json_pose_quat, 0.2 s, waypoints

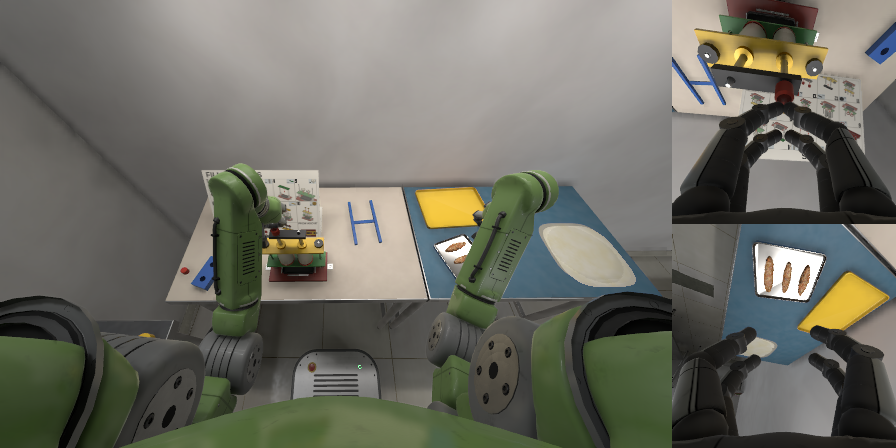R 443 -457 1139, 25 -43 -87, 87 50 0, 59, tips 19 -38 146, 18 37 146, -18 38 146, -18 -37 146. L 476 179 1147, 41 5 -91, -11 99 0, 0, tips 19 6 147, 18 -8 147, -18 -9 147, -18 9 147. Base. Camera 104 -1 1668, 56 0 -83, -1 -100 0
{"right": {"position": [0.443, -0.457, 1.139], "rotation": [0.224, 0.482, 0.837, -0.130], "gripper": 0.059, "thumb": [0.019, -0.038, 0.146], "index": [0.018, 0.037, 0.146], "middle": [-0.018, 0.038, 0.146], "ring": [-0.018, -0.037, 0.146]}, "left": {"position": [0.476, 0.179, 1.147], "rotation": [0.210, -0.054, 0.976, 0.012], "gripper": 0.000, "thumb": [0.019, 0.006, 0.147], "index": [0.018, -0.008, 0.147], "middle": [-0.018, -0.009, 0.147], "ring": [-0.018, 0.009, 0.147]}, "base": [0.000, 0.000, 0.000]}

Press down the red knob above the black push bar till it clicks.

{"right": {"gripper": 0.060, "index": [0.018, 0.038, 0.146], "middle": [-0.018, 0.037, 0.146], "ring": [-0.018, -0.038, 0.146]}, "left": {"thumb": [0.019, 0.004, 0.147], "index": [0.018, -0.004, 0.147], "middle": [-0.018, -0.004, 0.147], "ring": [-0.018, 0.004, 0.147]}}
